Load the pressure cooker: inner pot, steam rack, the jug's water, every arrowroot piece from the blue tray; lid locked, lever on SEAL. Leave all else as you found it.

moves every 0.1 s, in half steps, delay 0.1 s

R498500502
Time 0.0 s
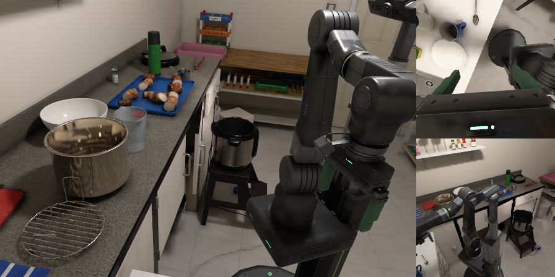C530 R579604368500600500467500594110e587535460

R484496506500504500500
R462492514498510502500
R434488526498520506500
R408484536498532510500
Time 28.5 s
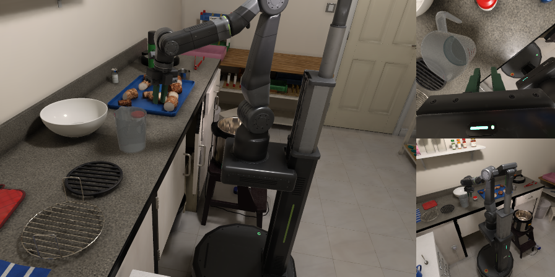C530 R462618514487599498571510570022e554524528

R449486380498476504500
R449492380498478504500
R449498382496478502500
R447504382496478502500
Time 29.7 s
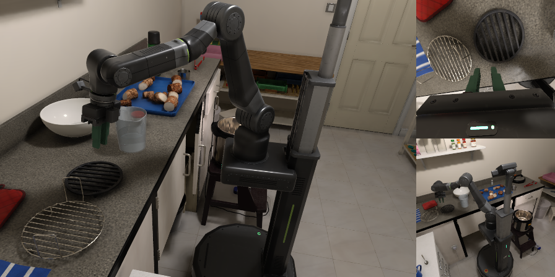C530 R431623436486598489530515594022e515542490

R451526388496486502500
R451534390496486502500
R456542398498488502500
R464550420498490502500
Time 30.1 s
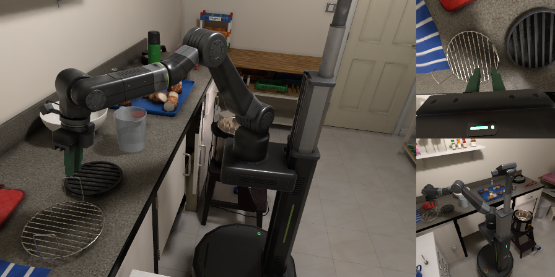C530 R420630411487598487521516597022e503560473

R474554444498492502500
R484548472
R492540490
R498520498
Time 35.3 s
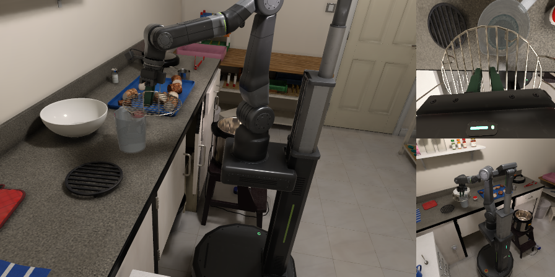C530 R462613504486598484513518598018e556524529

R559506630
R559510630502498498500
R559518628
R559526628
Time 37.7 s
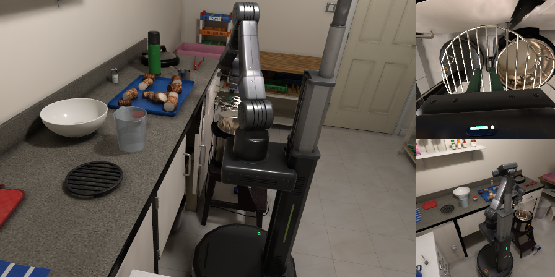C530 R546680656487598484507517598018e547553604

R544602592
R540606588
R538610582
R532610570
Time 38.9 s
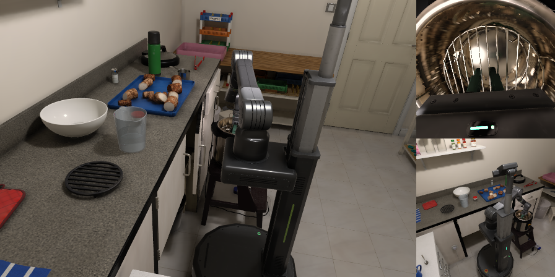C530 R557743681488598484507517598018e552611636

R500566500
R500550502
R500542502
R500538502
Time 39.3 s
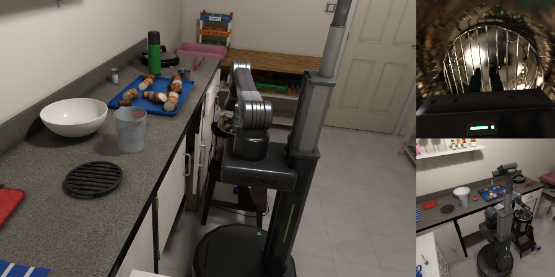C530 R558755681488598483508518598018e552623638

R500524504
hold
hold
R500502504502498498510
R500502504502498498505
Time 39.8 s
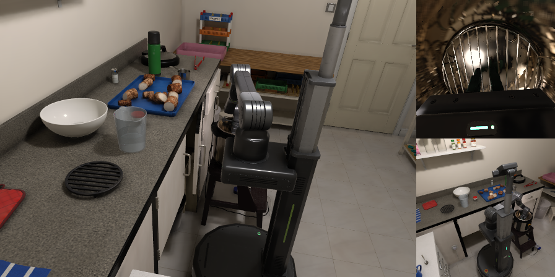C530 R557758681487598483507518598018e552625638

hold
hold
hold
hold
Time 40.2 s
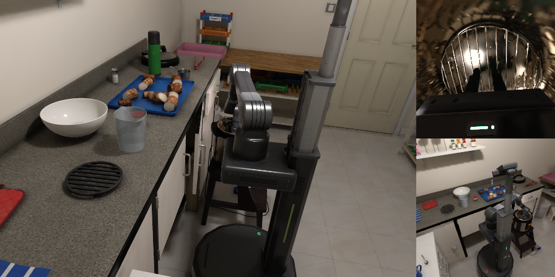C530 R558759681488598484507517598022e552626638

hold
hold
R500474504
R502446508
R504416510
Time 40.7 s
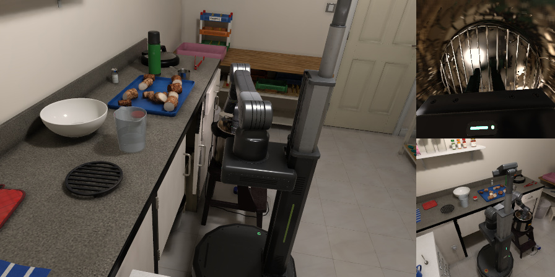C530 R558754681488598483507517598022e552621638

R504396508
R502386506502500500500
R502386508502500500538
R502388506
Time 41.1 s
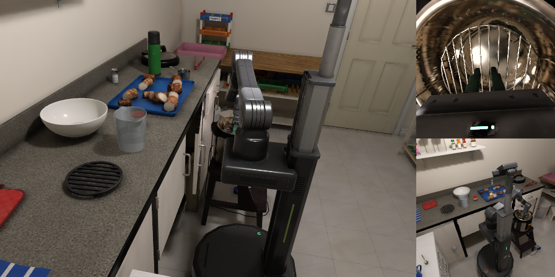C530 R558732681488598483507518598022e553602634

R498396502504496500500
R488398486504490500500
R474402458502486500500
R462404440502482502500
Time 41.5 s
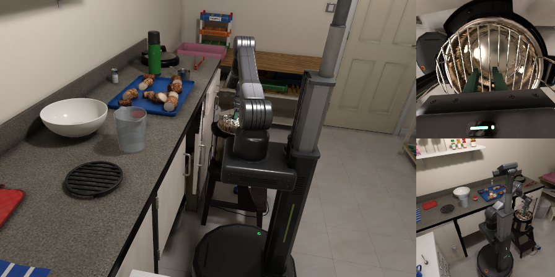C530 R555711678489598484501516599028e551583627

R456408428500476502500
R452414422500474502500
R448418418500472502500
R446422414500468502500
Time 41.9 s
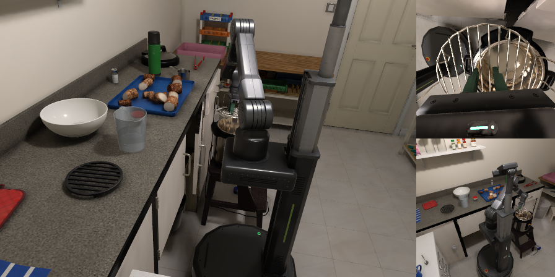C530 R545692662490598483481515597028e545562612

R446424414502466502500
R446426414502466502500
R444428412500464504500
R444428412500462504500
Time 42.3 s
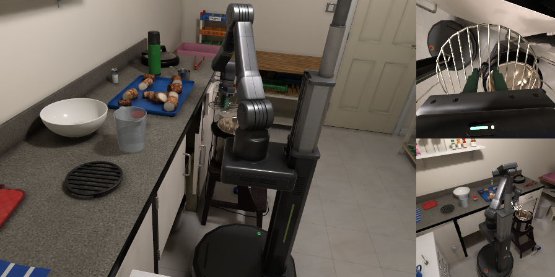C530 R533676643493598483456512589028e539546594

R444428412500462504500
R444430412500460504500
R442430412500458504500
R438432412500458504500
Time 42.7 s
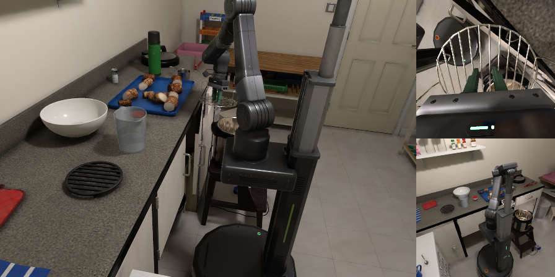C530 R520660624495598482431510571028e537534572

R438434412498458504500
R438436414498458504500
R436436414498456504500
R432440414498456504500
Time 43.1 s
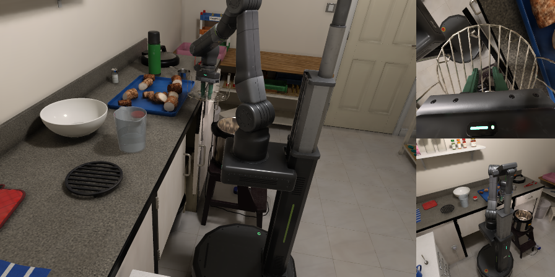C530 R507646604499598481411508545029e539528553

R428442414498458506500
R424448414496458506500
R420454414496458504500
R416460416496458504500
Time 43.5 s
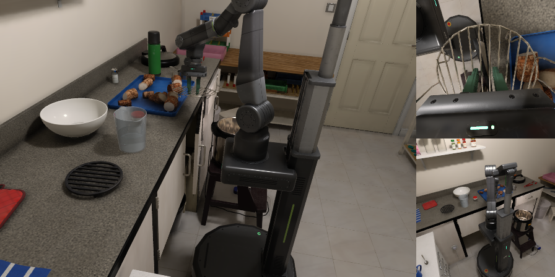C530 R490635586503598480401506514029e542526542

R414464416496460504500
R410466418496462504500
R410470418496462504500
R410472418496464502500
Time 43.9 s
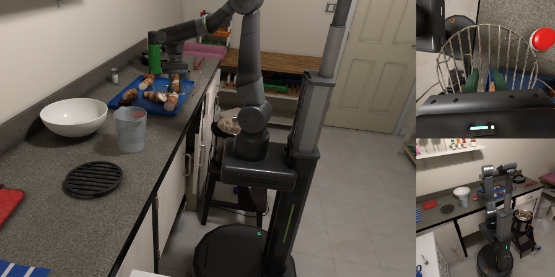C530 R471628567507598479401503484029e537526538

R408472418496466502500
R408472418496468502500
R408474418496472502500
R408474418496474502500
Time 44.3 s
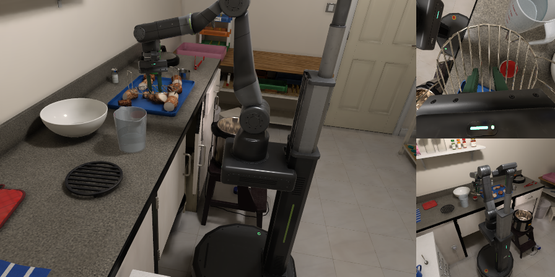C530 R451622550511597479408502460029e526529535

R410474418496476502500
R416476424498480502500
R426478432498484502500
R446482448498490502500
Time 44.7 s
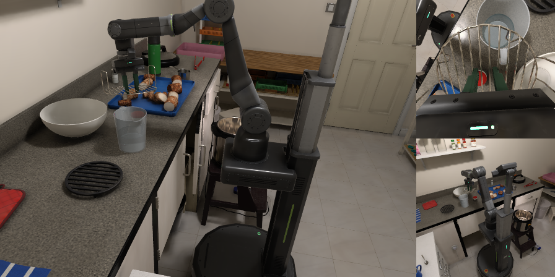C530 R433617533514597480416501446029e513534530

R466488468498494502500
R484494486
R496498496
hold
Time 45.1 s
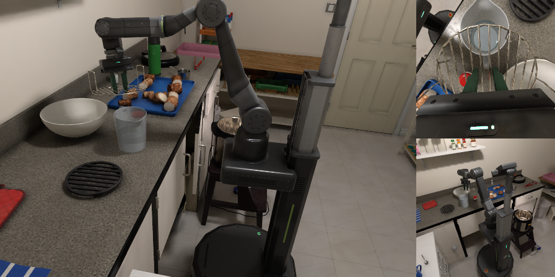C530 R428616528514597479418500443029e509536528

R502498500500500500500
hold
hold
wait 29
R502476502
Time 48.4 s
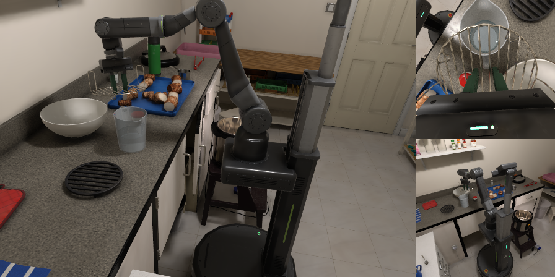C530 R427616528514597480418500443029e509536528

R506454504
R522450516500502500500
R540460530502506500500
R564478552502508502500
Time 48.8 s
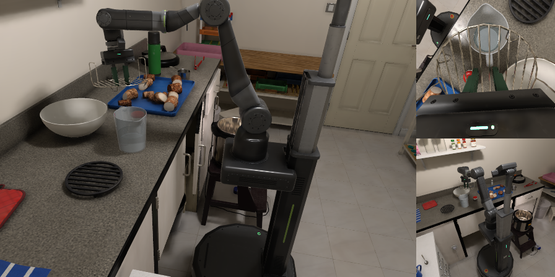C530 R432607532514597480416500445029e514533530

R584494568502508502500
R592508576502510500500
R592520576502510500500
R592528574504510500500
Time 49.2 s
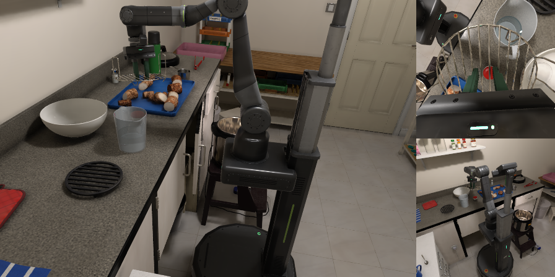C530 R451609548511597480413500451029e530528534

R592530574504512500500
R592532574504512500500
R592534574504512500500
R590534574504512500500
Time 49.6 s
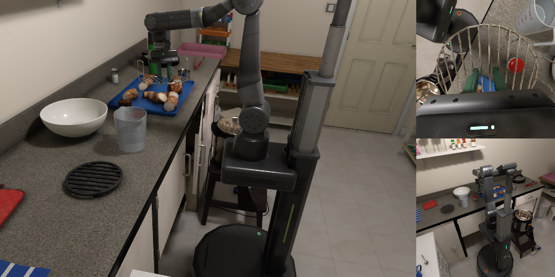C530 R471616564509598481409500460029e543525535

R590536574504512500500
R588538574504512500500
R588538576506512500500
R588538576506514500500
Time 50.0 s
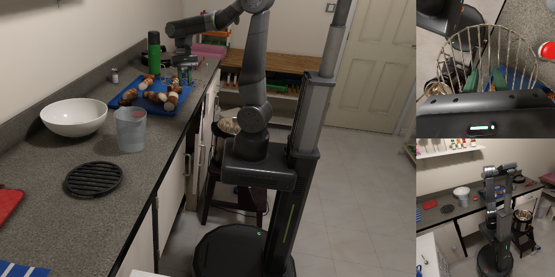C530 R491625581506598483405501469029e549524537

R588538574504514500500
R586540576504514500500
R582544578506514500500
R580548578506514498500
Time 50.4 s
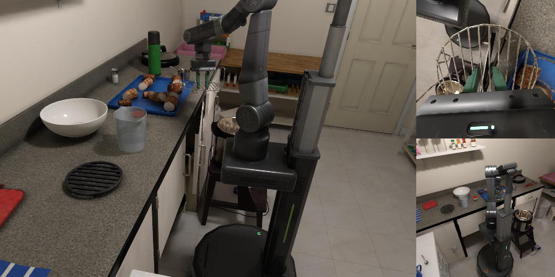C530 R510634598504599484402500479029e549525541

R578550580506514498500
R574556582506514498500
R570560582504514500500
R566562582504514500500
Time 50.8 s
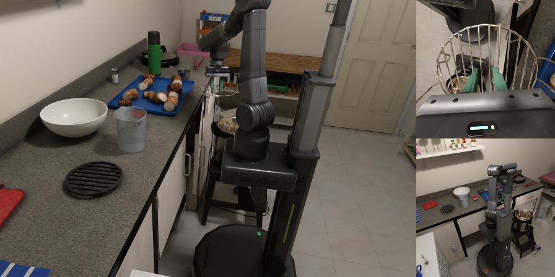C530 R526646615502599487400501490029e545528556

R562564582506514498500
R556568584506514498500
R552572584504514498500
R546574586504512498500
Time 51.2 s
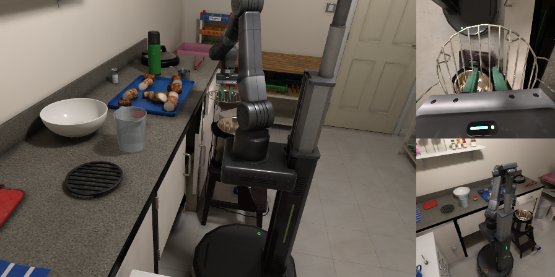C530 R539661634502599489400502501029e543535577

R542576586506512498500
R540580584506512498500
R540582584504512500500
R538582584504510500500
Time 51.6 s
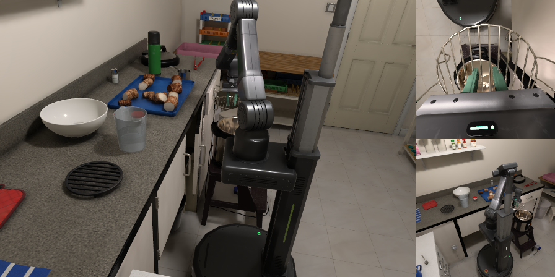C530 R548679652501600491401502510029e544549598

R538584582504510498500
R536588578504510498500
R534592574504508500500
R530594566504506500500
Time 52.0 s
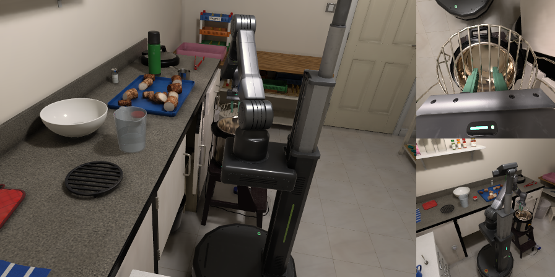C530 R557698669501600493402503518029e548567616

R526596556504506498500
R516590536
R506582516502502500500
R498576504502502500500
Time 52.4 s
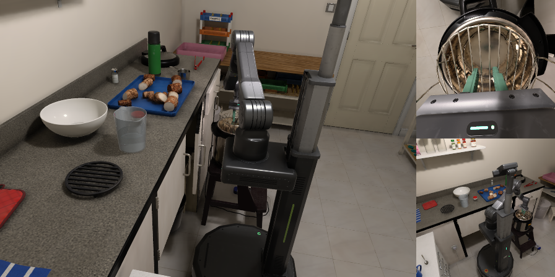C530 R561718678502600494402503521029e549585627

R498574500
R498574500
R500574498
R500572500
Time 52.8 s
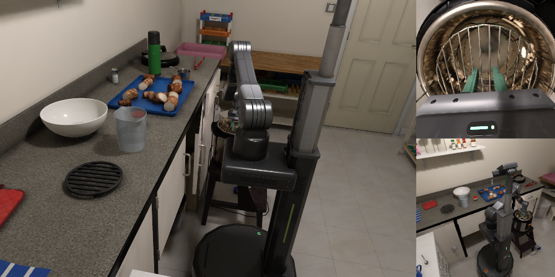C530 R561735678502600494402503521028e548598633

R500570500
R500568498
R500562498
R500550498
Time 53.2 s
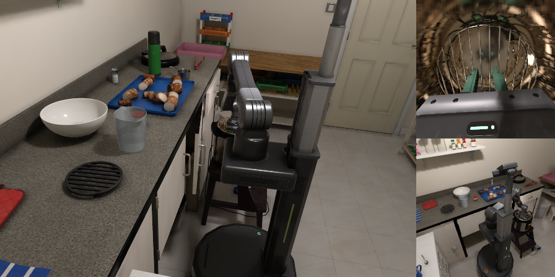C530 R561750678502600494402503521029e548612636

R500538500
R500530500
R502526498500500500493
R502516498
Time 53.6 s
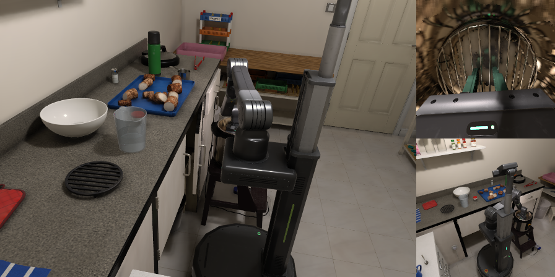C530 R561758678502600494402503521028e548619637

hold
hold
hold
hold
R500482500
